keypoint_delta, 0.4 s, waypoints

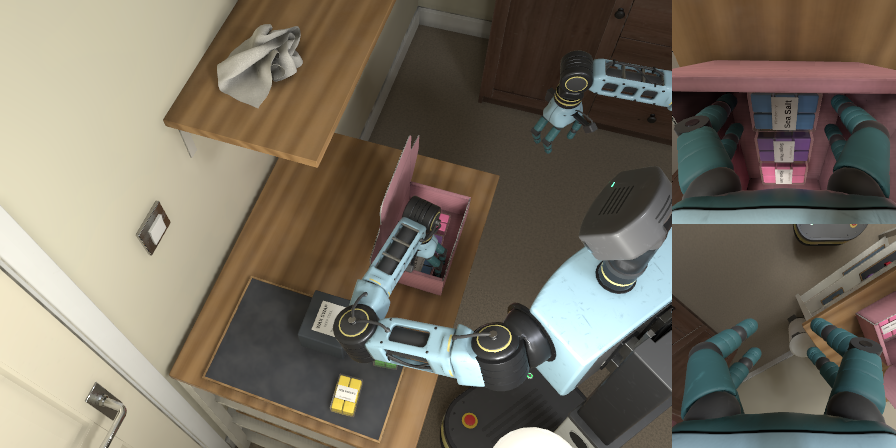R 435 1304 986, 0 100 0, -83 0 -56, 54, tips 19 -35 131, 19 35 131, -19 35 131, -19 -35 131. L 101 1474 750, 0 100 0, -94 0 35, 97, tips 19 57 131, 19 -57 131, -19 -56 131, -19 57 131. Base. Camera 1517, -6 86 50, 100 7 0

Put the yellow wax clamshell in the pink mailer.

R500500499503499504496500499t500500500i500500500m500500500r500500500 L491426463514500496488500505t500494500i500506500m500506500r500494500 B500500500
